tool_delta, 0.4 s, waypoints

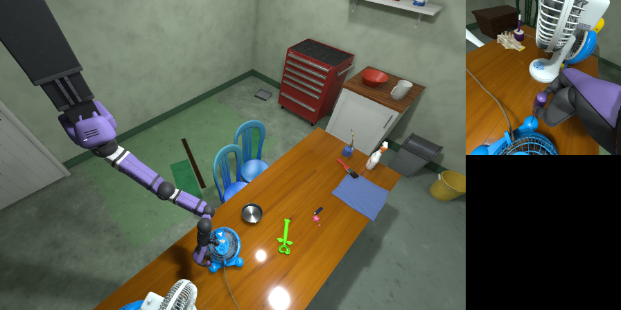R -140 1274 328, 36 92 -14, -67 15 -72, 1, tips 16 31 121, 16 63 122, 7 32 70, -8 28 64, -17 31 56. Base. Camera 2238, 0 76 65, 100 0 0

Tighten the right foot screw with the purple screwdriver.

R503478481495503490499t506537480i508460481m500499500r500500499l500500501 B500500500
